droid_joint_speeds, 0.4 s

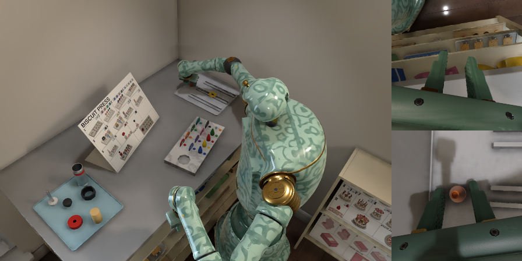R joints 60 81 -72 63 89 -89 -49, 342 -758 24, -20 -46 -87, -91 41 0, 34. L joints 68 52 -60 126 126 -132 52, 394 223 105, 0 0 -100, 90 44 0, 26. Torso joints 313. Base. Camera 383 761 1215, -3 -68 -73, -100 3 2

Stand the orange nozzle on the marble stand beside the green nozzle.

[0.02, 0.03, 0.02, 0.06, 0.03, -0.08, 0.05, 0.88, 0.00, 0.00, 0.00, 0.00, 0.00, 0.00, 0.00, 0.77, 0.000, 0.000, 0.000, 0.000]
